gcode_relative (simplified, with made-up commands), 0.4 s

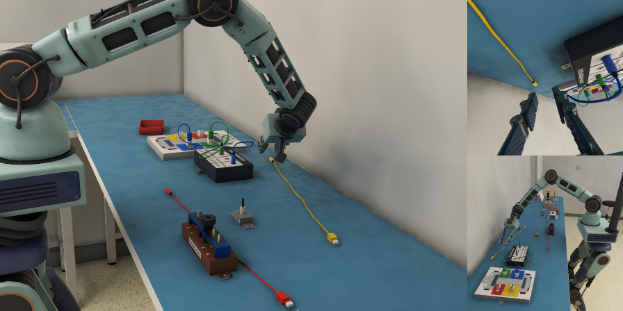R 657 146 78, 27 78 -56, -95 32 0, 32. Base. Camera -88 -997 479, 46 84 -30, 88 -48 2

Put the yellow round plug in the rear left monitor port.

G91 G1 X35.5 Y38.6 Z-17.3
